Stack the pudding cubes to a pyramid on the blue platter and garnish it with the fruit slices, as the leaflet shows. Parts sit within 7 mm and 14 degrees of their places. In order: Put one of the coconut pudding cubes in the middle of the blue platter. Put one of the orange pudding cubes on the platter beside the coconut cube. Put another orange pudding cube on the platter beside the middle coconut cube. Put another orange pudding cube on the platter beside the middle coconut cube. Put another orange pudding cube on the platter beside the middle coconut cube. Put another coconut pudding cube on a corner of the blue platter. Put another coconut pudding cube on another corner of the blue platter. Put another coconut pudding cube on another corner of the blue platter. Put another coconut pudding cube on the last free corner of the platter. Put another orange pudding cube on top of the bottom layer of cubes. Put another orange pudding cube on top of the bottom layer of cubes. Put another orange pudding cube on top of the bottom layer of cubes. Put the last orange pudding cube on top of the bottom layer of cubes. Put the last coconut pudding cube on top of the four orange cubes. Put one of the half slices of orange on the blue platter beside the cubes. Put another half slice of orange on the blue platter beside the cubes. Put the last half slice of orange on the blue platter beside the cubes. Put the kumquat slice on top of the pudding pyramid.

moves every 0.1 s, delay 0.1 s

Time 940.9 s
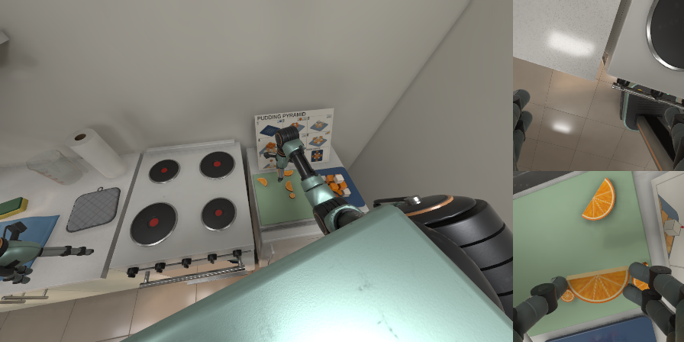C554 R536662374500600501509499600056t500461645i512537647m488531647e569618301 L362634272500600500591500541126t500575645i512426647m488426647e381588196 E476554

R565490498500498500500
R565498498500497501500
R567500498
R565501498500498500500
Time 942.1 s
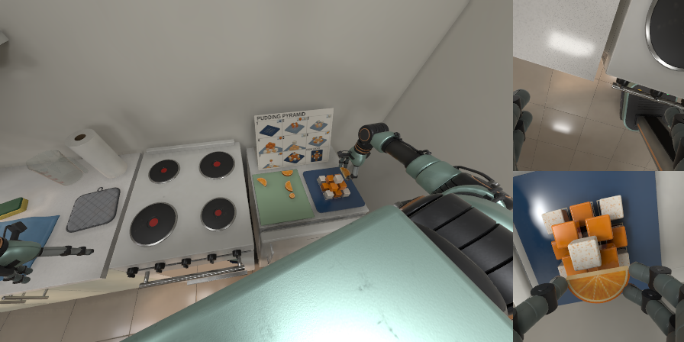C554 R614663373500600500500500600056t500461645i512537647m488531647e620585296 L362634272500600500591500541126t500575645i512426647m488426647e380589196 E476554

R529545499
R514541499500499499500
R504530498500499499500
R500517499
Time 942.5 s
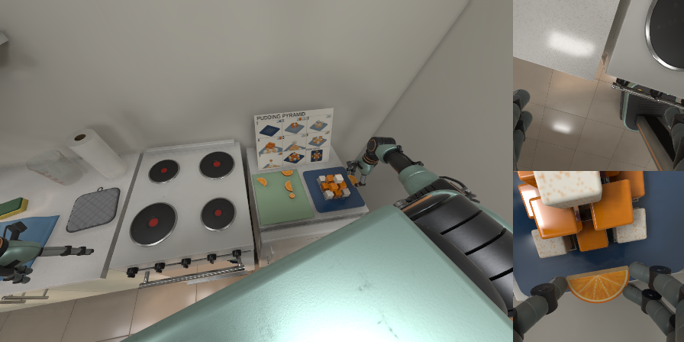C554 R625680373500600500498500600056t500461645i512537647m488531647e611595299 L362634272500600500591500541126t500575645i512426647m488426647e380589196 E476554

R499506499
hold
hold
R500499499
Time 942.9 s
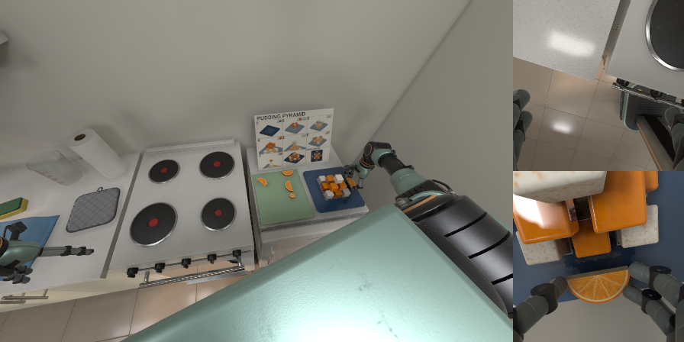C554 R625683373500600500497500600056t500461645i512537647m488531647e610596300 L362634272500600500591500541126t500575645i512426647m488426647e380589196 E476554

hold
hold
R499499499
hold
hold
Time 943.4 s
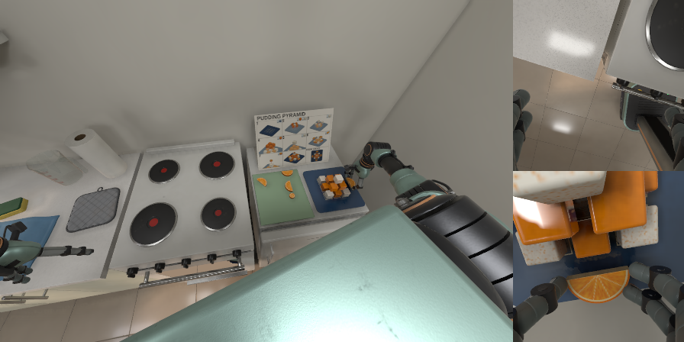C554 R625683373501600500497500600056t500461645i512537647m488531647e610596300 L362634272500600500591500541126t500575645i512426647m488426647e380589196 E476554

hold
R500505499
R501511500
R500512500
R500508500
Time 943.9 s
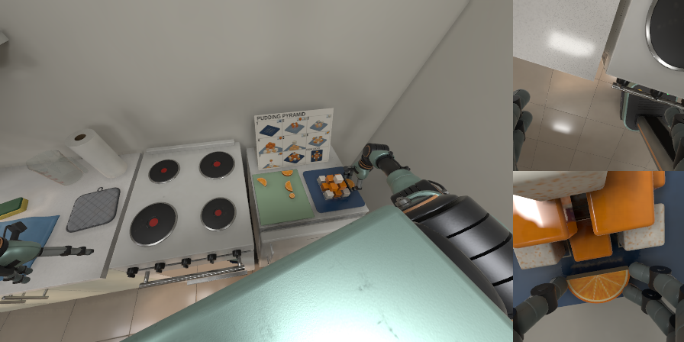C554 R625687373500600500497500600056t500461645i512537647m488531647e607598301 L362634272500600500591500541126t500575645i512426647m488426647e380589196 E476554

R500504499
hold
hold
hold
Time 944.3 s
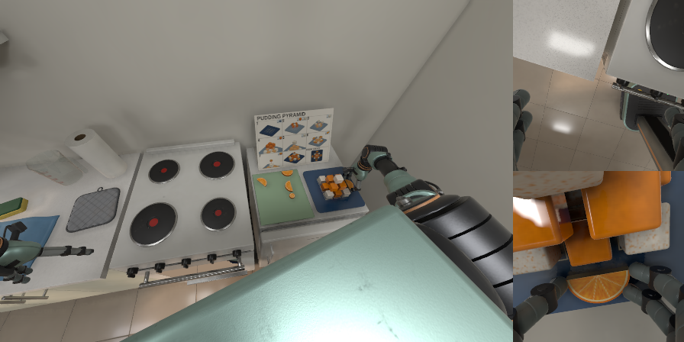C554 R625688373501600500497500600056t500461645i512537647m488531647e606598302 L362634272500600500591500541126t500575645i512426647m488426647e380589196 E476554

Rt500502500i500499500m500498500
R500500499t500501500m500499500
Rt500499500i500501500m500501500
R500499499t500498500i500502500m500502500
R500496499t500497500i500504500m500504500
R501491499t500496500i500505500m500505500
R501482499t500495500i500505500m500511500
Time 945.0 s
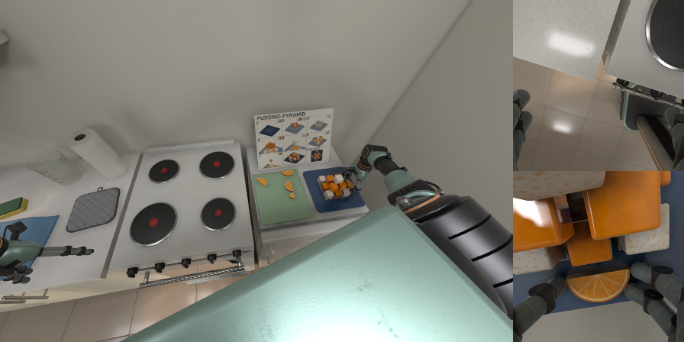C554 R625688373501600500497500600061t500459645i512540647m488534647e607598302 L362634272500600500591500541126t500575645i512426647m488426647e380589196 E476554

R500472499t500497500
R499458499500499501500
R495447499500498501500
R481450498500496500500
